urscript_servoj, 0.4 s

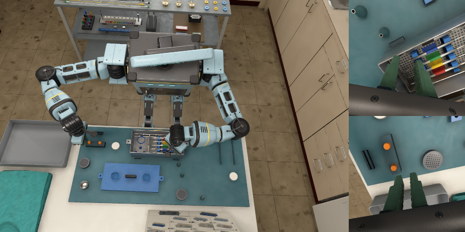R joints 114 79 -85 120 91 -93 -49, 407 -396 165, 1 0 -100, 100 0 1, 12. L joints 102 27 -80 114 80 -97 45, 417 74 114, 0 -1 -100, -65 -76 1, 25. Torso joints 420. Base. Camera 892 14 1358, -48 4 -88, -2 100 5
servoj([1.9943, 1.3775, -1.4882, 2.0874, 1.5939, -1.6253, -0.8608]) # right
rq_move(226) # right
servoj([1.7735, 0.4727, -1.4042, 1.9873, 1.4032, -1.6977, 0.7788]) # left
rq_move(196) # left
set_torso([0.420])
set_base([0.000, 0.000, 0.0000])

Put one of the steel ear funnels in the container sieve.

servoj([1.9958, 1.3775, -1.4869, 2.0877, 1.5948, -1.6270, -0.8605]) # right
servoj([1.7776, 0.5059, -1.3932, 1.9175, 1.4013, -1.6875, 0.9652]) # left
